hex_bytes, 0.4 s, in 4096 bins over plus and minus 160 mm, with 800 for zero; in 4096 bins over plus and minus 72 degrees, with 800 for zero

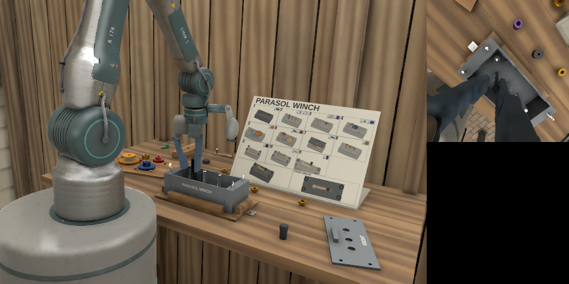R -42 367 1041, 1 100 2, 100 -1 -2, 18. Base. Camera 465, 1 27 96, 100 -4 0

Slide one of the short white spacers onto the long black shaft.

87F7D75BB7FA80573EB6B800800800
